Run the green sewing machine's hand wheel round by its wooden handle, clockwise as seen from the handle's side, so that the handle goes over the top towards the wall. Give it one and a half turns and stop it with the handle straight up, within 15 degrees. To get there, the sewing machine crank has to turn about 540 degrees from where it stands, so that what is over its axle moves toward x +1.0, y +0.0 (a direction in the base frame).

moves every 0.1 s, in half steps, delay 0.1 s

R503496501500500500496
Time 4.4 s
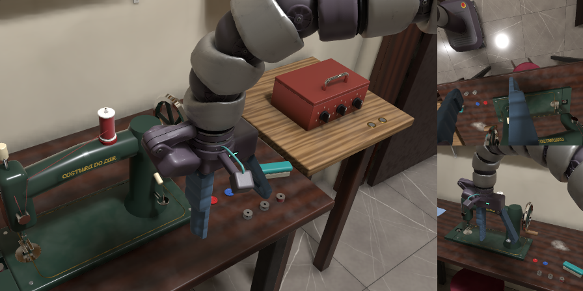C538 R508649385499600500420500440116e561543383

R512498504497504502500
R521498511491512505493
R524496528486518508500
R522496548481524511494
R521500562479528512500
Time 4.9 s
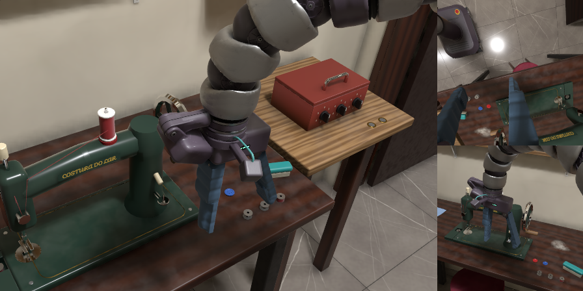C538 R512649391493599491413489451101e567538394

R521500562479526512494
R515496563479526512500
R517500564481528511494
R513500564481528511500
R513498564479526512494
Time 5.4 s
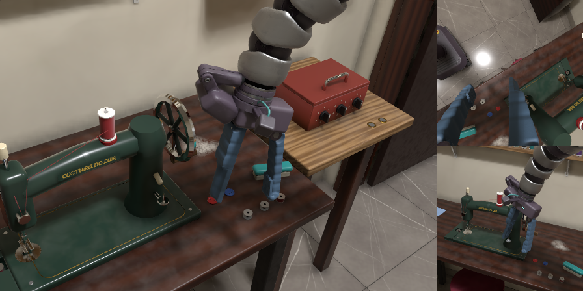C538 R517650409477594475406472480089e579538419

R512498567479528512500
R511498566481528511495
R511500566481526511500
R511500568479526512494
R508500568479528512500
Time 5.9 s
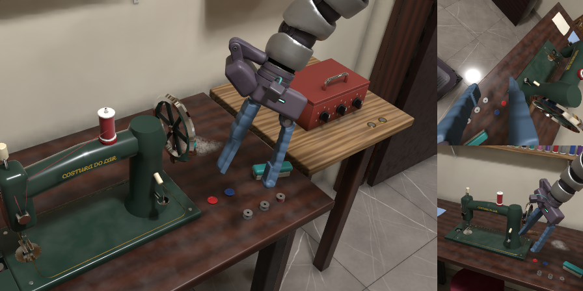C538 R519651429458584465409460511072e594546442

R507500566481528511494
R505502567481528511500
R504502572479528512500
R500502574480528514500e534548540
R499502568482526513500e524542537
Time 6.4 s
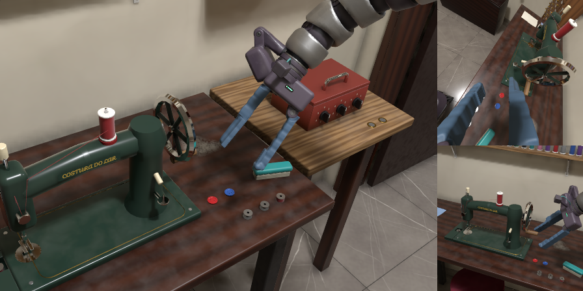C538 R519652448440571463421455542066e605558454

R497502569481528511500e518542534
R492506572479530512497e515546533
R486506567482526513500e507548526
R484508554484522512500e501546518
R483506538487520510500e497538511
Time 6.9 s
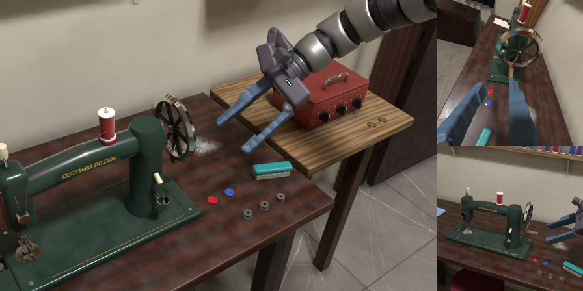C538 R516655466424557467439458568063e608570462

R485504525492514507500
R490502511498508504500
hold
hold
R502496499500500500500
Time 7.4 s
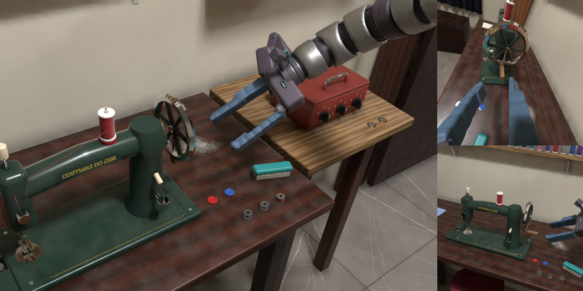C538 R514656469421553470445459573063e607574463

hold
R502496499500500500497
R490508492
R471528478500500500496
R454542467
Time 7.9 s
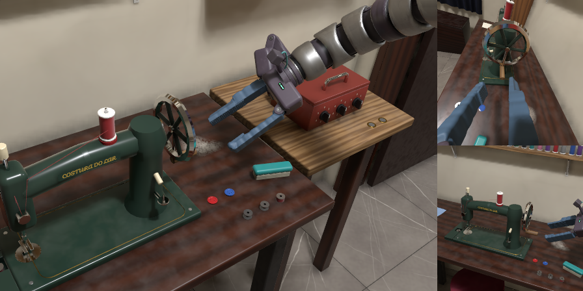C538 R510659467421553470445460573056e604577461

R447548462500502500490
R451546464
R457536472502502499489
R473524481
R484512489501500502474
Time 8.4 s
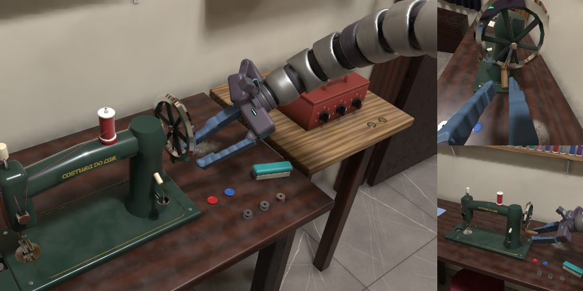C538 R498670459421553470445460573036e591587454

R493504492
R497500495
hold
hold
R509498483
R519494470
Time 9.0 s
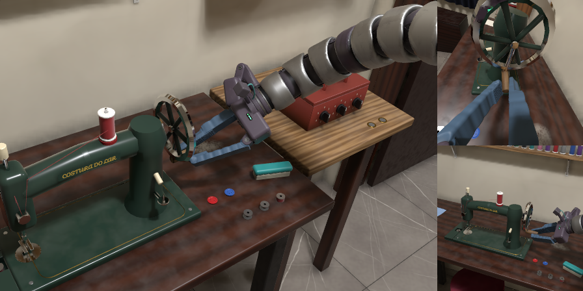C538 R497671459421553470445459573018e591588453

R529484455
R535472446
R537454441
R533436443e553432515
R528416453
